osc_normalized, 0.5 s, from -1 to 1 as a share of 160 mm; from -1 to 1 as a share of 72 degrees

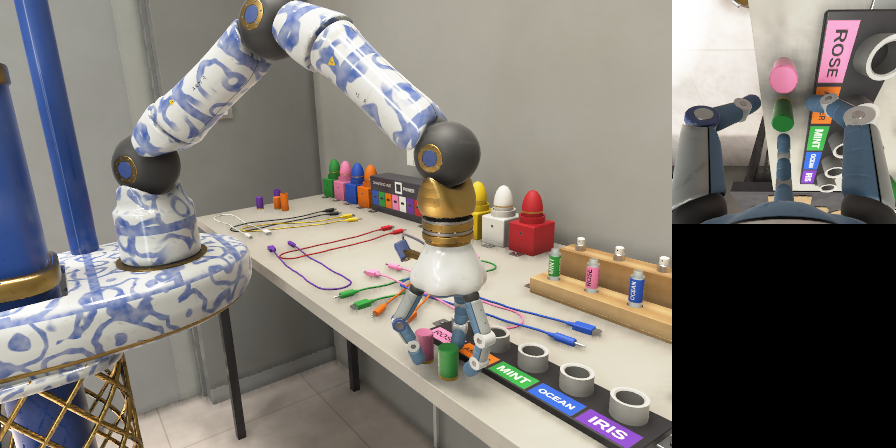R 311 -482 33, -1 -1 -100, 86 -51 0, 58, tips 0 -38 146, 32 18 146, -32 18 146. Base. Camera -71 -895 360, 47 84 -26, 86 -50 -7

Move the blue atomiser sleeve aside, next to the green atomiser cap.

[0.017, 0.019, 0.173, 0.000, 0.000, 0.000, 0.22, 0.000, 0.000, 0.000, 0.000, 0.000, 0.000, 0.000, 0.000, 0.000, 0.000, 0.000, 0.000]
